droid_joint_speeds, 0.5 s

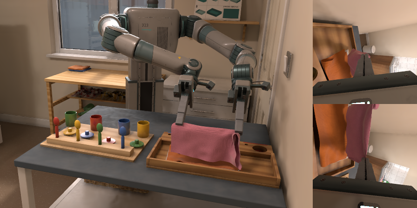R joints 87 7 -107 70 36 -82 16, 867 -96 145, 73 -40 -56, 49 -27 83, 2. L joints 74 18 -75 55 63 -33 101, 959 74 143, 73 -40 -56, 49 -27 83, 2. Torso joints 766. Base. Camera 1738 -414 505, -92 25 -30, 25 97 3

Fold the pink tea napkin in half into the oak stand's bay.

[-0.02, 0.01, -0.02, -0.09, -0.04, 0.09, -0.02, 0.96, 0.00, -0.14, 0.02, -0.25, 0.13, 0.08, -0.20, 1.00, -0.001, 0.000, 0.000, 0.000]
